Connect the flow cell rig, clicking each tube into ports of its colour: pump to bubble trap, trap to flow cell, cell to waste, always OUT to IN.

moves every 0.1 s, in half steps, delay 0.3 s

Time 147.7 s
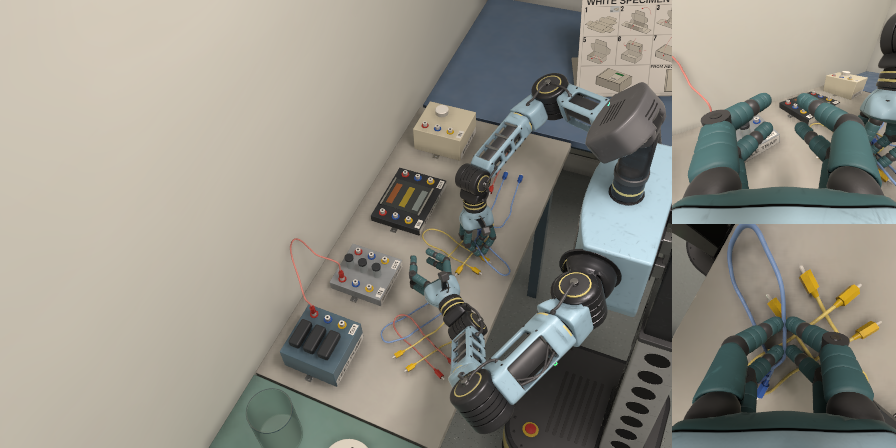C550 R543896547505598479403500477001t519492633i519509633m481509633r481492633e596824607 L505864514460500592592500540025t519521631i519479631m481479631r481521631e527820401

R502438501i500479490
R502410501494504501500 L503500502i500496500m500496500
R498400506481516504500 L509502508
R496404514462530507500r500521489 L516506520
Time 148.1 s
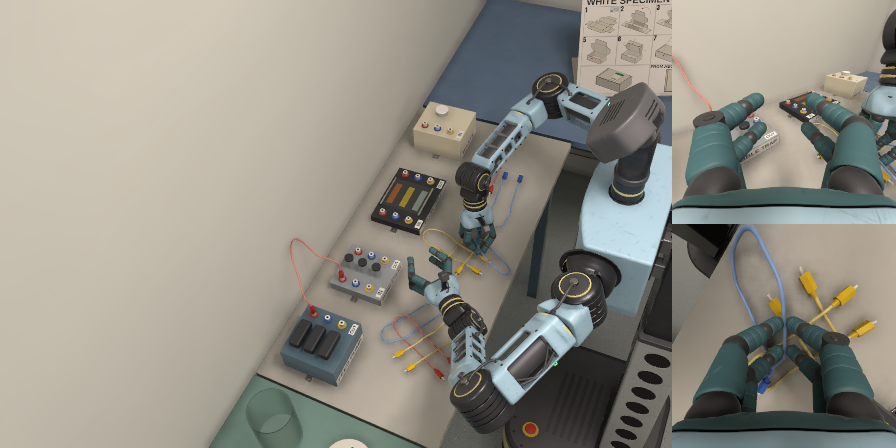C550 R543893547505598479403500477001t519492633i519509633m481509633r481492633e596824607 L505864514460500592592500540045t519531631i519470631m481470631r481530631e527820401

R491418525452542512500m500479489e586488540 L525508532500498500500e475512536
R486430536446550513500t500514493 L532512542500496500500
R480444546446556513500 L536512547500492500500
R477454554448560512500 L538516548500490500500
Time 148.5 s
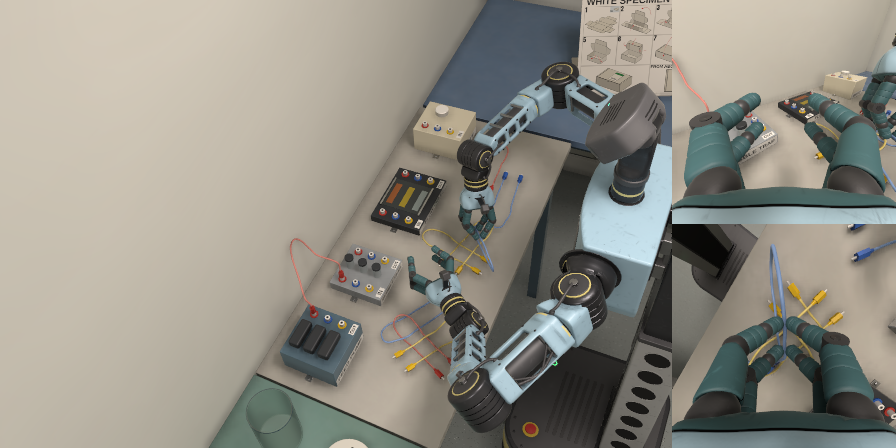C550 R542877547499594466401495488001t519492633i519509633m481509633r481492633e601819611 L506865516460500592592500540048t519533631i519468631m481468631r481533631e526821402

R472458558449562510500 L540516549500488500500
R469456561450562511500 L546518551500488500500
R465446558450562511500 L555522552500486500500
R460434555451560514500 L564526553500484500500
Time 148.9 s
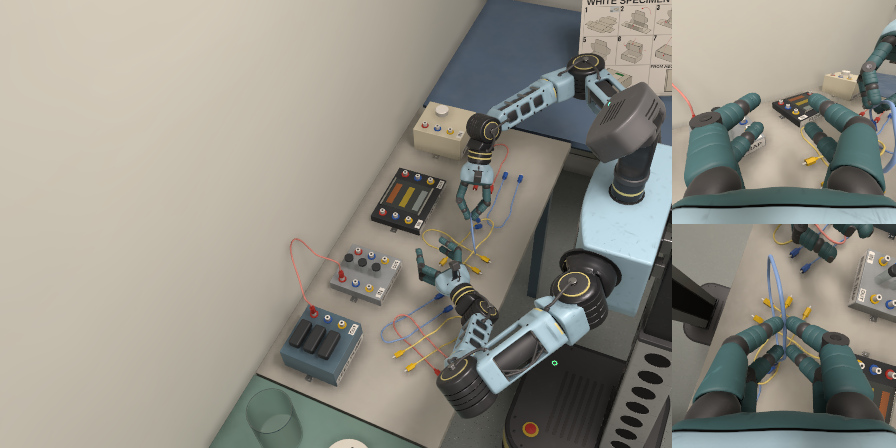C550 R538868553481581445402489518001t519492633i519509633m481509633r481492633e618819617 L511867523457500590590500543049t519533631i519468631m481468631r481533631e521825410

R458424547453554515500 L571530552500486500500e497566593
R458422540457548515500 L571532548500490500500
R468438527469534516500 L556524535
R481454514483522513500 L536516521
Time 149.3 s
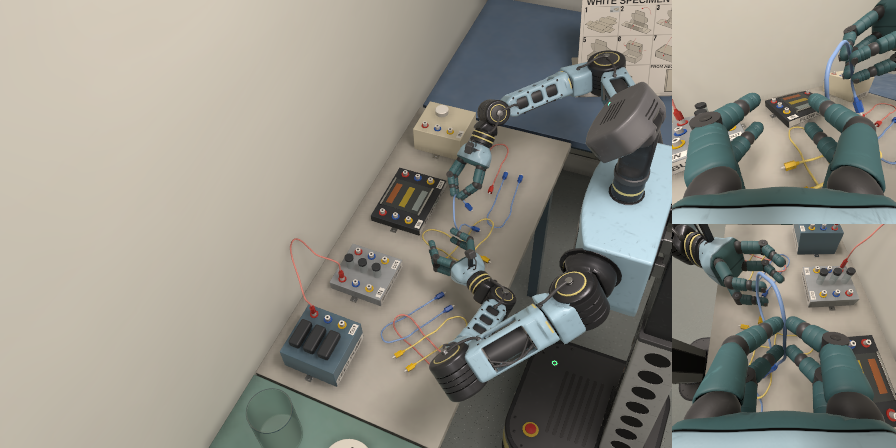C550 R531857564451559435418495557001t519492633i519509633m481509633r481492633e631819618 L520871533449500586586500551049t519533631i519468631m481468631r481533631e519834423

R492458505
R498450499 L509502501
R499442497 L504500498500500500500
R500438496499500502500
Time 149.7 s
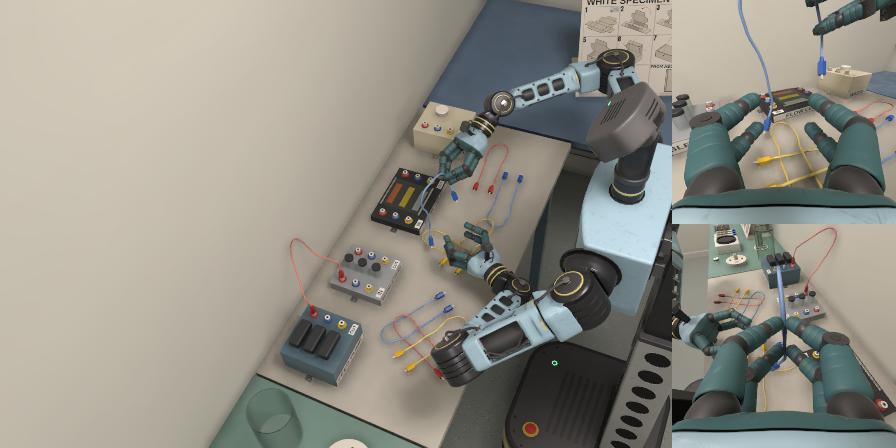C550 R525847569435544438431500572001t519492633i519509633m481509633r481492633e636819618 L529875539446500584584500554049t519533631i519468631m481468631r481533631e520843435

R502440497 L501498498
R502442497e496478502
R501444498e496478502
R501446498e494484501
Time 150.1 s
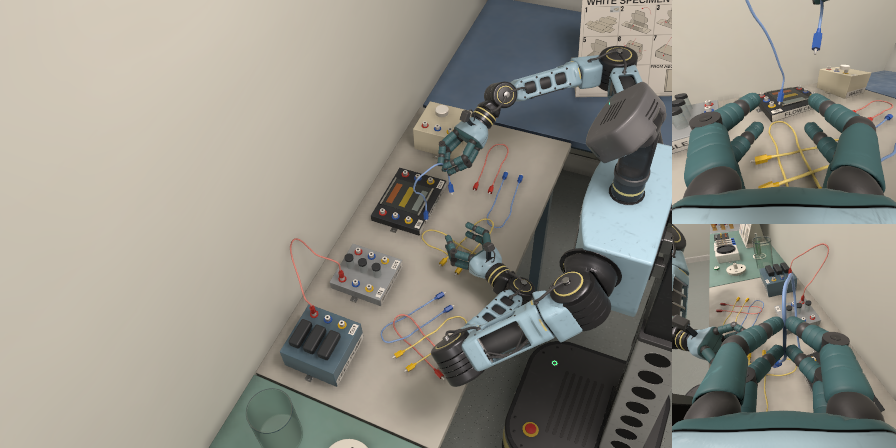C550 R525838569434542438432500573001t519492633i519509633m481509633r481492633e636817619 L530875539446500584584500554049t519533631i519468631m481468631r481533631e520844436

R501448498
R502452497 L501500498
R502454497
R502456497
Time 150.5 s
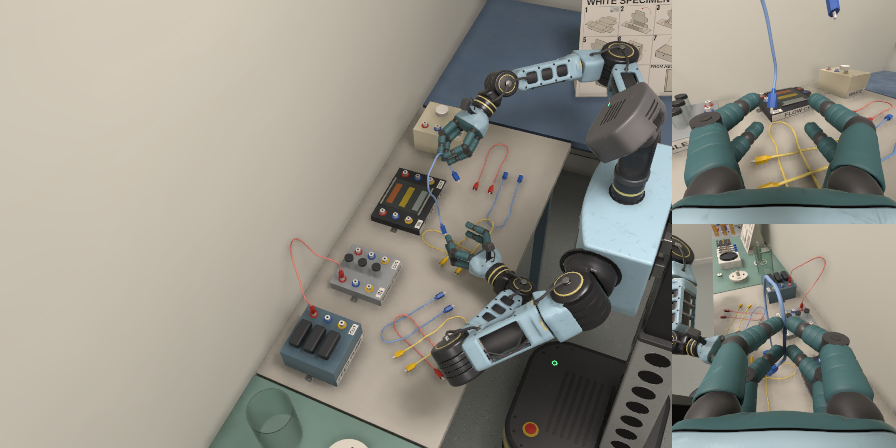C550 R525828569434542438432500573001t519492633i519509633m481509633r481492633e636813619 L530875539446500584584500554049t519533631i519468631m481468631r481533631e520844436

R499456497
R501460498
R501462498
R501470498
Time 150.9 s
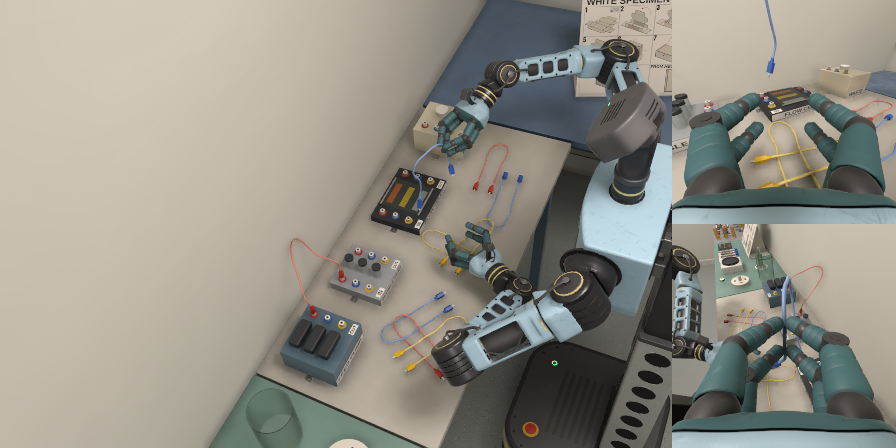C550 R525821569434542438432500573001t519492633i519509633m481509633r481492633e635812619 L530875539446500584584500554049t519533631i519468631m481468631r481533631e520844436

R502480497
hold
hold
hold
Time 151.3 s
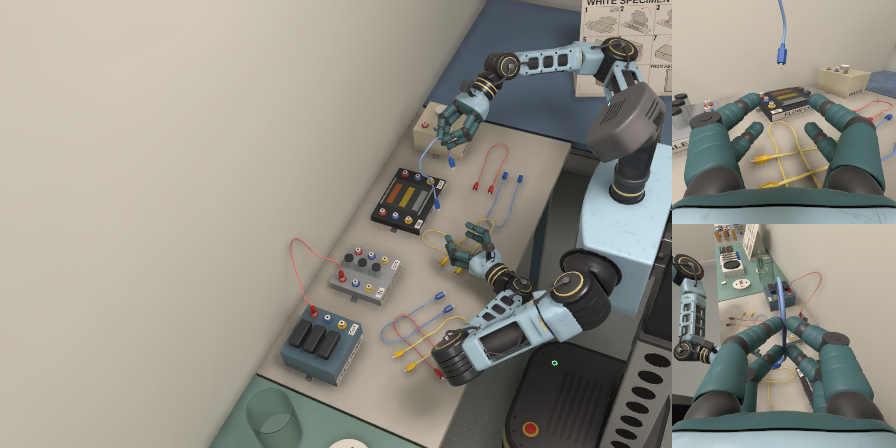C550 R525815569434542438432500573001t519492633i519509633m481509633r481492633e634811619 L530875539446500584584500554049t519533631i519468631m481468631r481533631e520844436

hold
hold
hold
R500498496 L500500496
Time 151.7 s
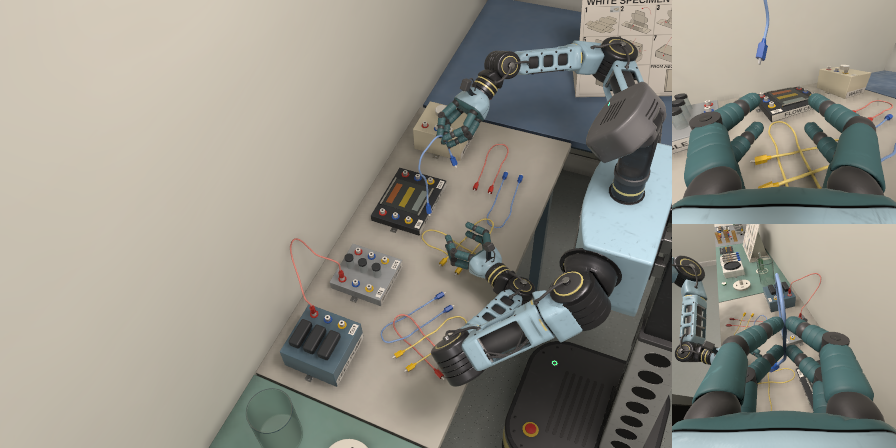C550 R525814569434542438432500573001t519492633i519509633m481509633r481492633e634810619 L530875539446500584584500554049t519533631i519468631m481468631r481533631e520844436

hold
hold
hold
L501498498
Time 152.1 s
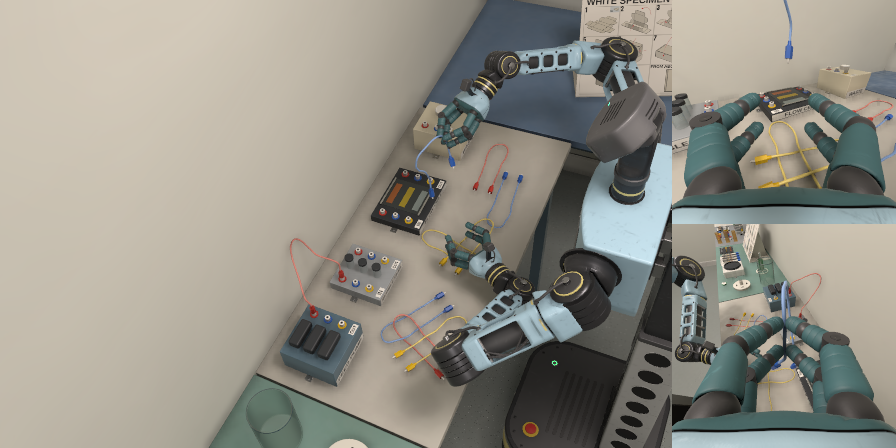C550 R525814569434542438432500573001t519492633i519509633m481509633r481492633e634810619 L530875539446500584584500554049t519533631i519468631m481468631r481533631e520844436

hold
hold
hold
hold
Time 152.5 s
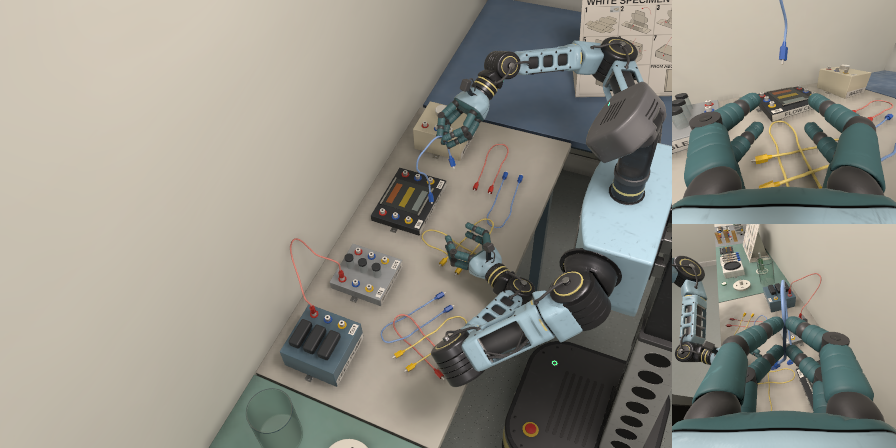C550 R525814569434542438432500573001t519492633i519509633m481509633r481492633e634810619 L529875539446500584584500554049t519533631i519468631m481468631r481533631e520844436

hold
hold
hold
hold
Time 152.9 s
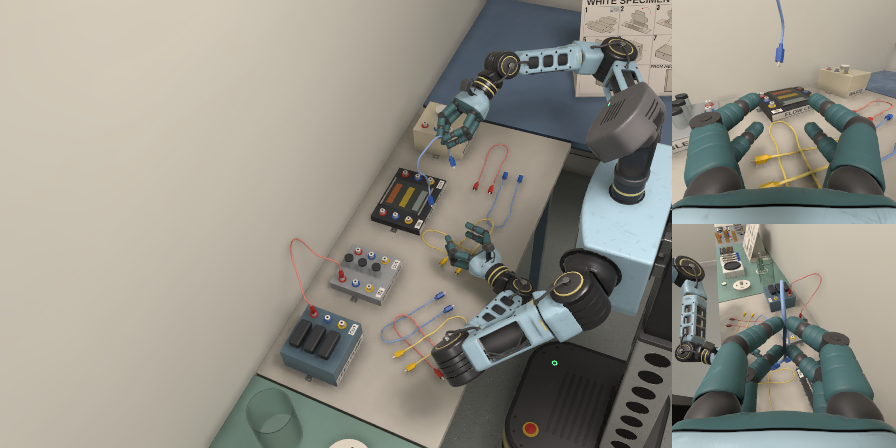C550 R525814569434542438432500573001t519492633i519509633m481509633r481492633e634810619 L529875539446500584584500554049t519533631i519468631m481468631r481533631e520844436

hold
hold
hold
hold
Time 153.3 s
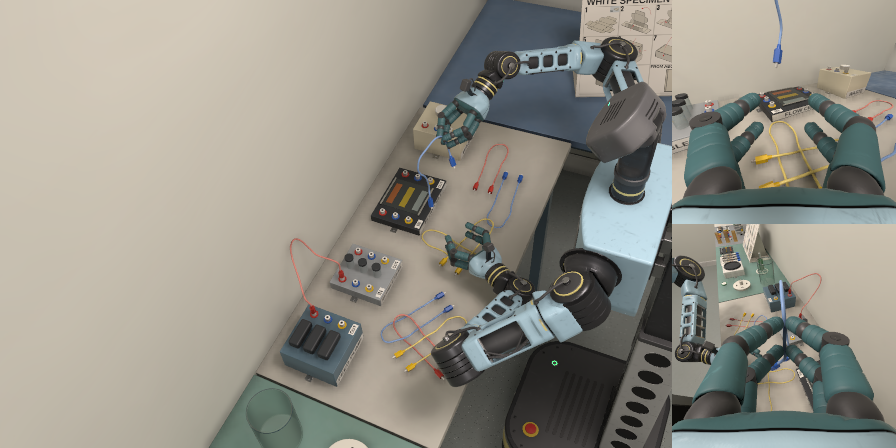C550 R525814569434542438432500573001t519492633i519509633m481509633r481492633e634810619 L529875539446500584584500554049t519533631i519468631m481468631r481533631e520844436

hold
hold
hold
hold
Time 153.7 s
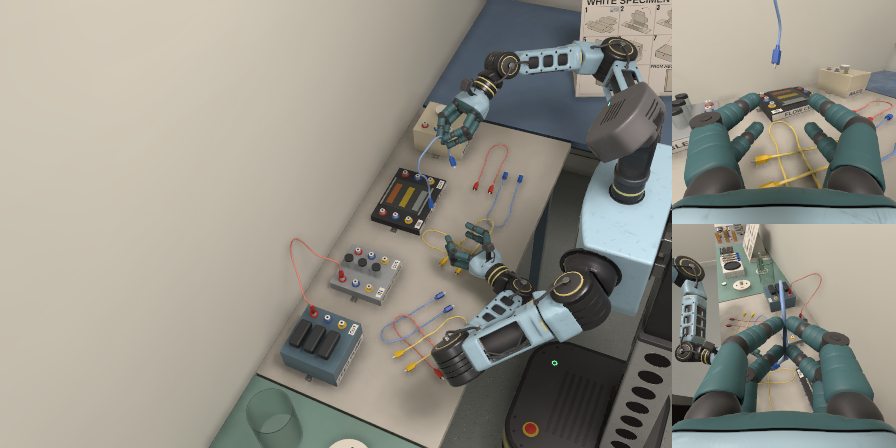C550 R525814569434542438432500573001t519492633i519509633m481509633r481492633e634810619 L529875539446500584584500554049t519533631i519468631m481468631r481533631e520844436

hold
hold
L500498500500498500500t500499500i500501500m500501500r500499500
L491486511494492501500t500488500i500511500m500511500r500488500
L482472521489486502500t500496499i500506499m500505499r500494499
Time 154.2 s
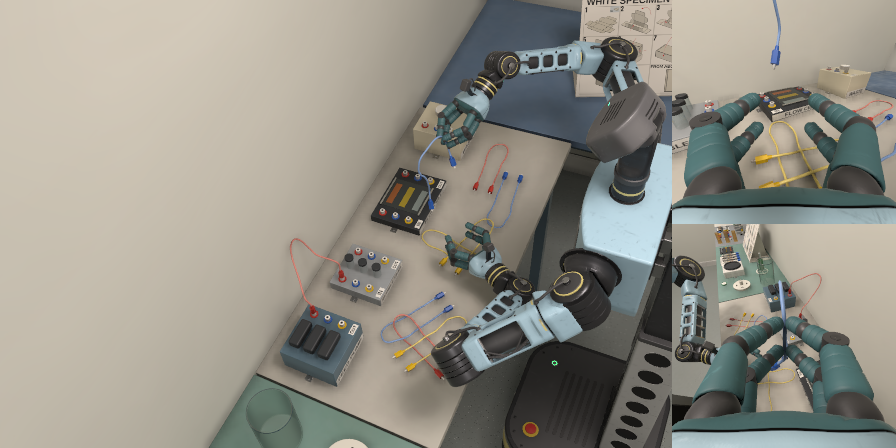C550 R525814569434542438432500573001t519492633i519509633m481509633r481492633e634810619 L529875539446500584584500554049t519533631i519468631m481468631r481533631e520844436

L473462531482478505500t500496500i500504500m500504500r500496500
L473458535478472505500t500495500i500505500m500505500r500495500e483476572
L476460534475470506500t500495500m500504500e473446602
L480460532474470507500t500498500i500501500m500502500r500498500e474424619
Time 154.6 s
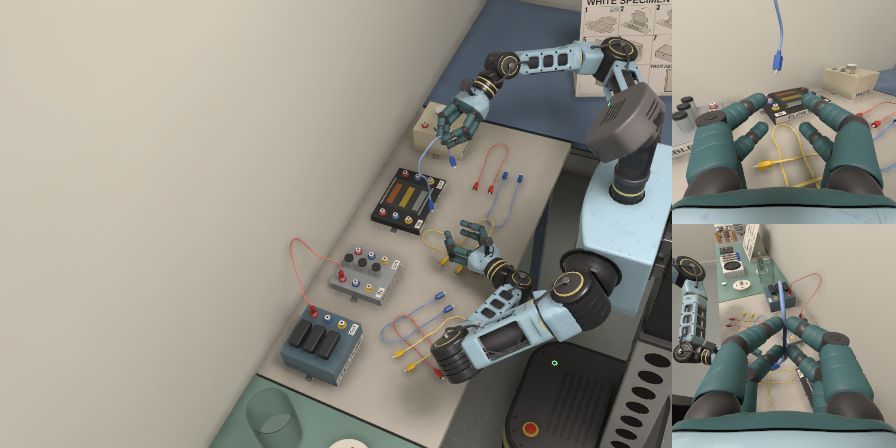C550 R525814569434542438432500573001t519492633i519509633m481509633r481492633e634810619 L527873541441503581581503559036t519526631i519474631m481474631r481526631e520844437

L485460531474470507500t500496499i500506499m500506499r500493499e483416620
L491456530477470507500t500499500i500501500m500501500r500499500e495418613
L502450527478474505500t500496499i500506498m500505498r500494498e508420607
L512448522482478505500t500501500i500499500m500500501r500501500e515426592
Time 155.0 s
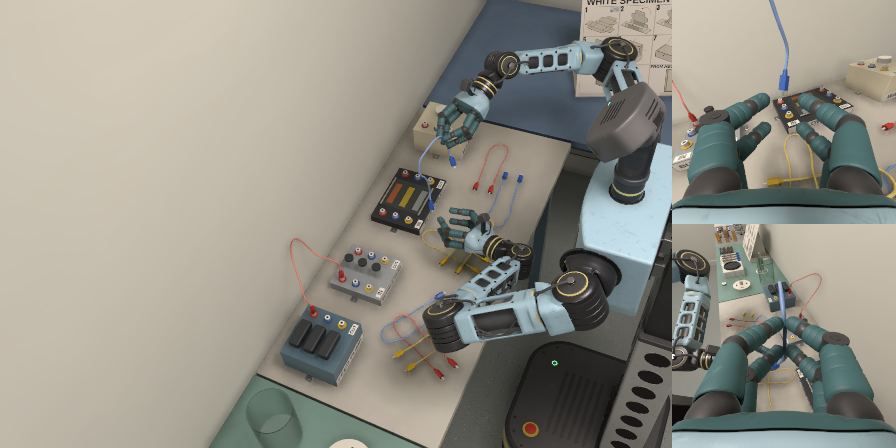C550 R525814569434542438432500573001t519492633i519509633m481509633r481492633e634810619 L523866547428511569570514570028t519522631i519478631m481477631r481522631e516837452

L515456514489486502500m500499501e515440566
L512468508494492501500i500498501e510458540
L506482502
hold
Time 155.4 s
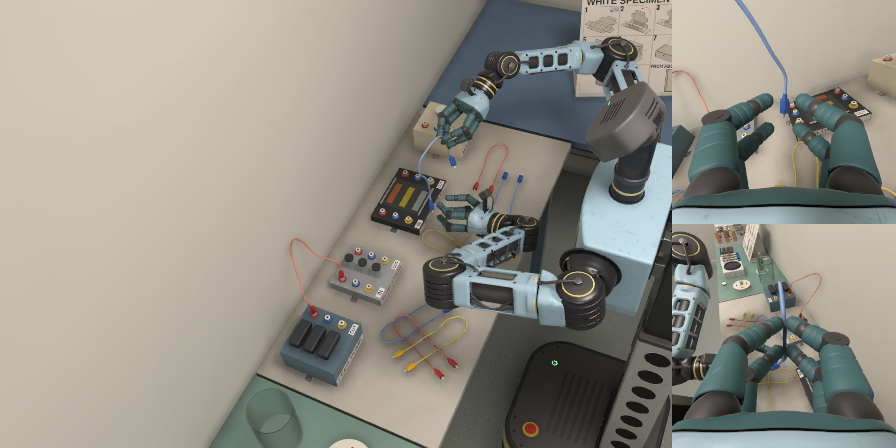C550 R525814569434542438432500573001t519492633i519509633m481509633r481492633e634810619 L523859552419515556558525577023t519520630i519481630m481480631r481519630e516823470

hold
hold
hold
L496500502497500498500t500502500i500498500m500498500r500503500
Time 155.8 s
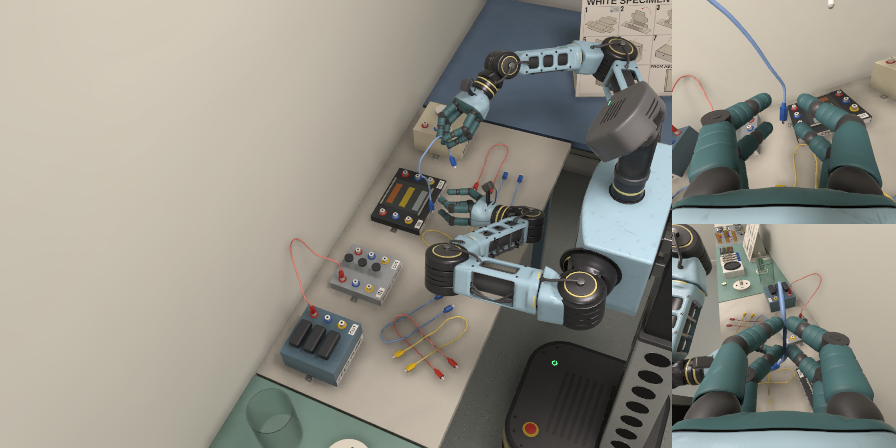C550 R525814569434542438432500573001t519492633i519509633m481509633r481492633e634810619 L524856553418516554557527578026t519521631i519479631m481479631r481520631e517818475

L490500505495500497500e497482501
L485500509493500496500i500498500e498472503
L482502510493500496500e498470503
L478504512493500496500e501474506
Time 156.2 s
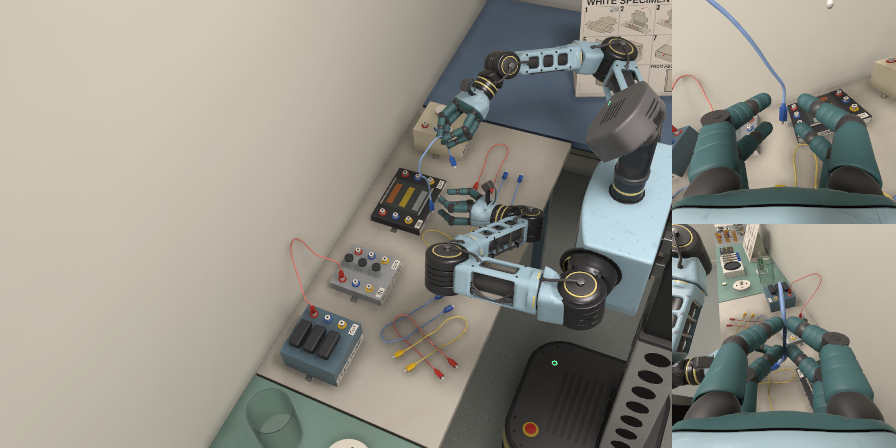C550 R525814569434542438432500573001t519492633i519509633m481509633r481492633e634810619 L523856553418517554557527578027t519522631i519479631m481478631r481522631e517818475

L477504514e501476506
L481504511e501478506
L486502508e503484507
Le501488503
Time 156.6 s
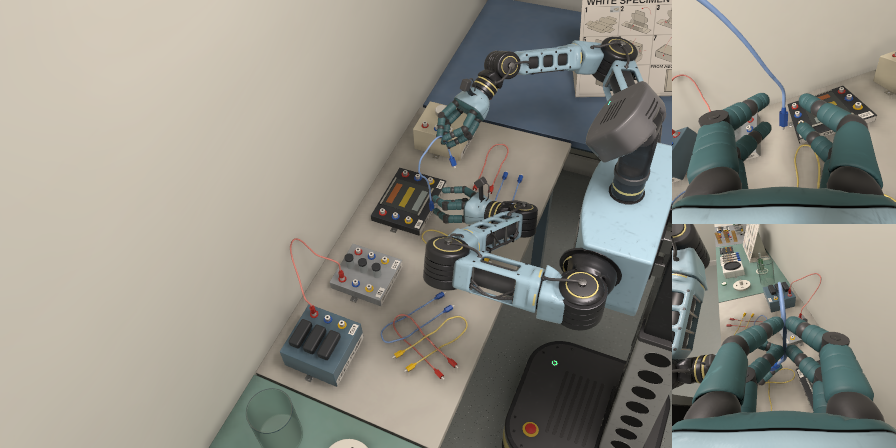C550 R525814569434542438432500573001t519492633i519509633m481509633r481492633e634810619 L520857555418521553557529577030t519523631i519477631m481477631r481523631e517813475

hold
hold
hold
L501500498m500501500e503494507
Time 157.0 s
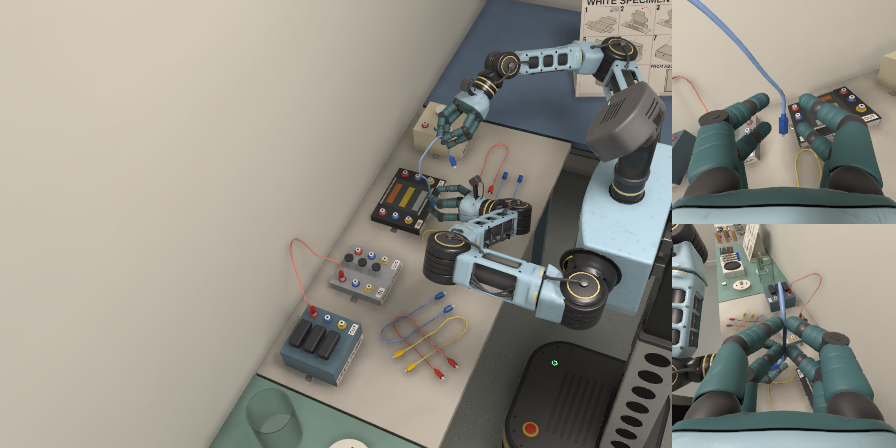C550 R525814569434542438432500573001t519492633i519509633m481509633r481492633e634810619 L517857557418522553557529577030t519523631i519477631m481477631r481523631e518810476

L501500498501498503500t500497499i500506498m500507498r500494498e505488510
L500500500501496503500t500498500i500502500m500502500r500498500e510484518
L498500499499496502500t500496500i500507499m500507498r500494499e509486515
L494500501499496502500t500500501i500499501m500498501r500501501e509482515
L491500504r500501501e509482513
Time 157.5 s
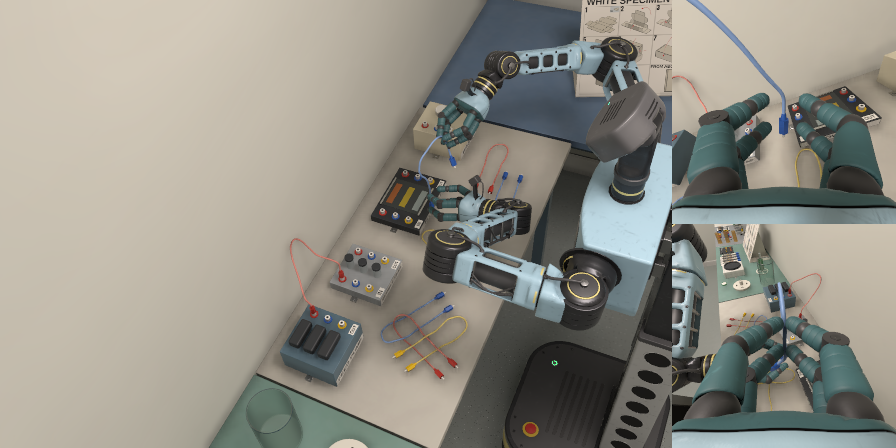C550 R525814569434542438432500573001t519492633i519509633m481509633r481492633e634810619 L517857557418522553557529577028t519522630i519478631m481479631r481522631e518809477

L490500505m500497501e509482513
L491502504e506486509
hold
hold
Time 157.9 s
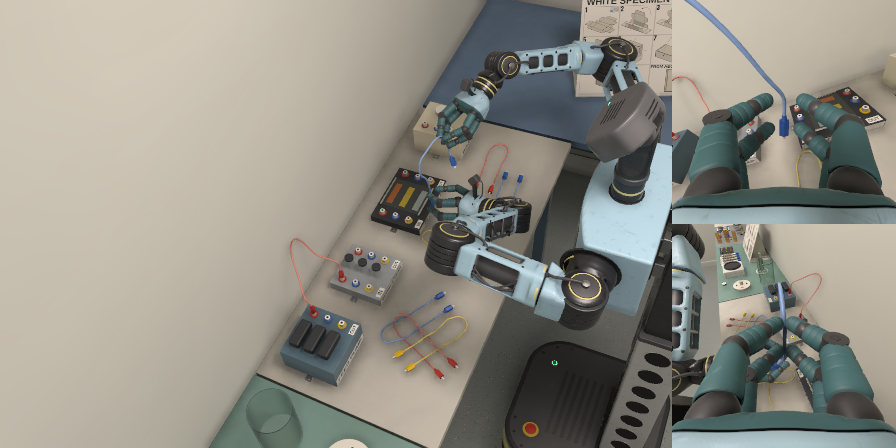C550 R525814569434542438432500573001t519492633i519509633m481509633r481492633e634810619 L516857558417521551555530578024t519520631i519481631m481481631r481520631e520806480

hold
hold
Lt500495500i500505500m500505500r500495500
hold
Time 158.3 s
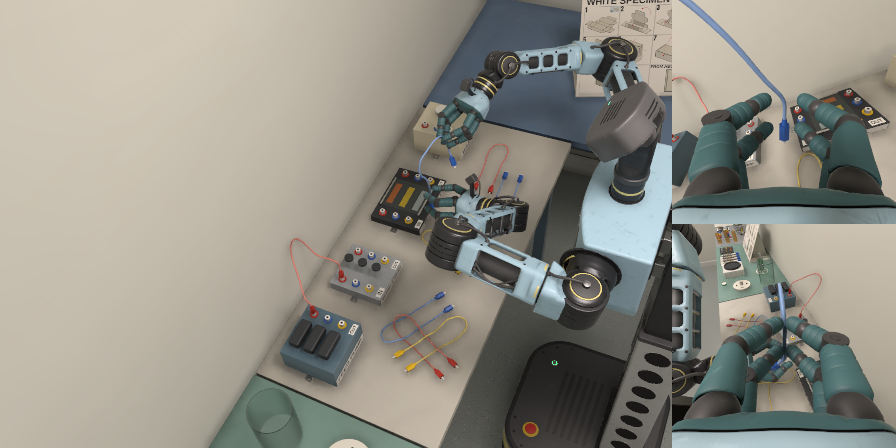C550 R525814569434542438432500573001t519492633i519509633m481509633r481492633e634810619 L515858558416521551555530578025t519521631i519479631m481480631r481521631e520804481

Lt500495500i500505500m500505500r500495500
Lt500495500i500505500m500505500r500495500
Lt500495500i500505500m500505500r500495500
Lt500495500i500505500m500505500r500495500
Lt500495500i500505500m500503500r500497500
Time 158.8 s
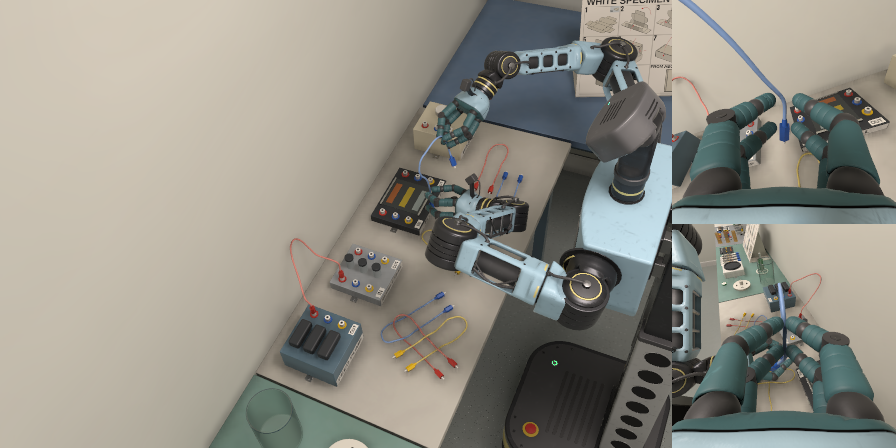C550 R525814569434542438432500573001t519492633i519509633m481509633r481492633e634810619 L515858558416521551555530578016t519516631i519484631m481484631r481516631e520804481

Lt500495500i500505500m500500499r500500499
Lt500495500i500505500r500500499
Lt500494499i500506499
Lt500493499i500507499
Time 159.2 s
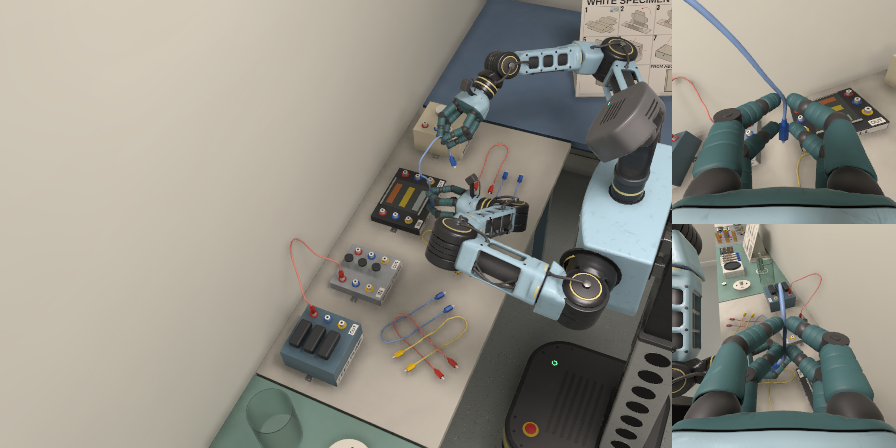C550 R525814569434542438432500573001t519492633i519509633m481509633r481492633e634810619 L515858558416521551555530578004t519510631i519490631m481487632r481513632e520804481

Lt500496498i500504498m500502499r500498499
Lt500491496i500512495m500510497r500490497
Lt500486493i500520490m500517493r500483493
Lt500484492i500524488m500520491r500480491
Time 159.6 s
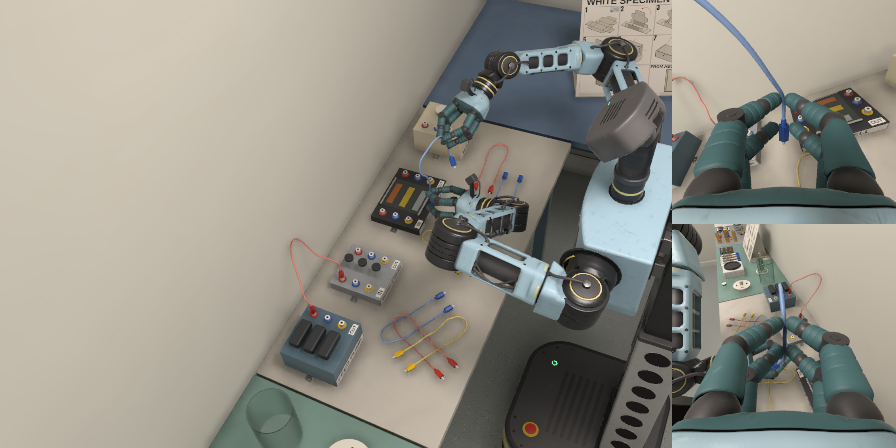C550 R525814569434542438432500573001t519492633i519509633m481509633r481492633e634810619 L515858558416521551555530578002t518508633i519490633m481487631r481514631e520804481

hold
hold
hold
L502486497e502488501
L502470497e504466500
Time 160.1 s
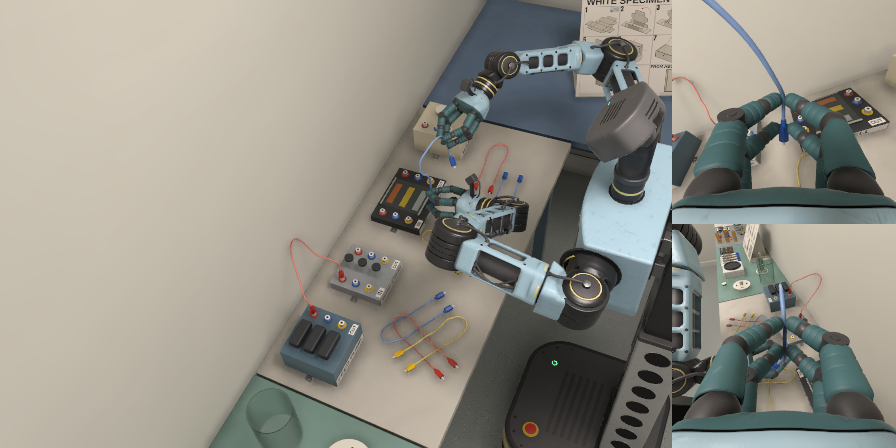C550 R525814569434542438432500573001t519492633i519509633m481509633r481492633e634810619 L515858558416521551555530578001t518508632i519491632m481488631r481511631e520804481

L501436498e511424498
L499408497502500497500e515404488
L497402493515500484500
L494414491530502467500
L489436488545502452500
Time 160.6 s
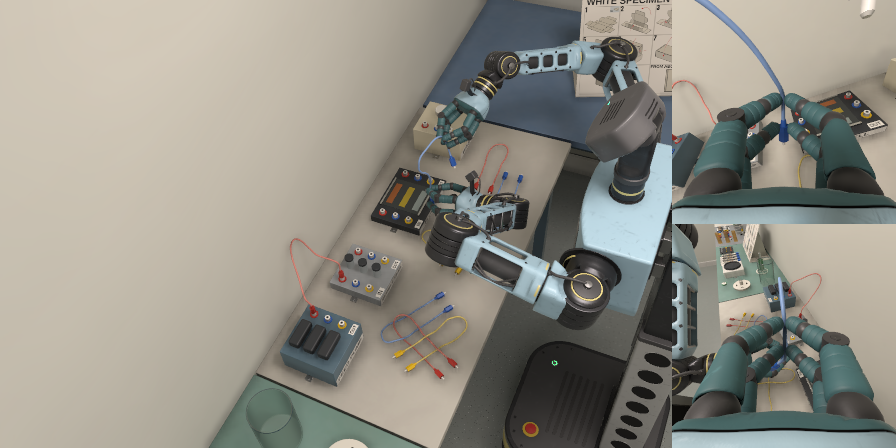C550 R525814569434542438432500573001t519492633i519509633m481509633r481492633e634810619 L515855558417521551555530578001t518508632i519491632m481488631r481511631e521799481

L484454488552502445500
L484466488557502444500
L484472488557502444500
R501502498 L484476488559502445500
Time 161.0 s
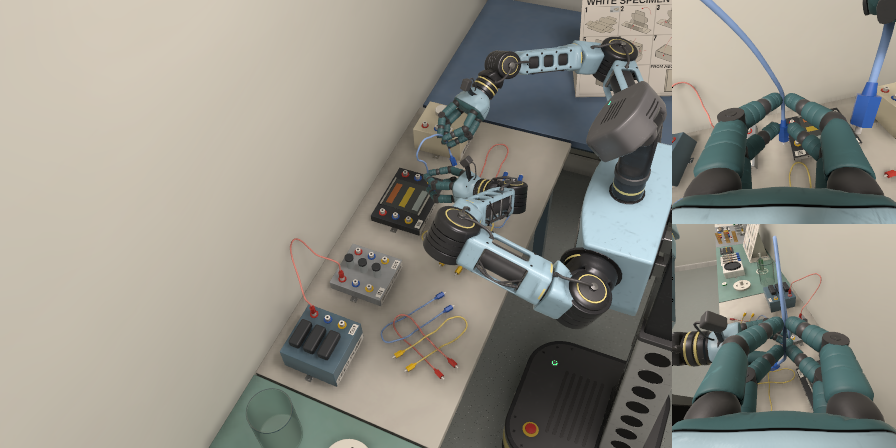C550 R525814569434542438432500573001t519492633i519509633m481509633r481492633e634810619 L514839558421526555559510580001t518508632i519491632m481488631r481511631e519789472

R499506497498500499500 L484478488559502445500e474558415
R496512500490502496500 L483480489560502446500i500523488e479564418
R493516503482504495500 L483482489560504446500e485568419
R491520506470508491500 L479482492560506446500
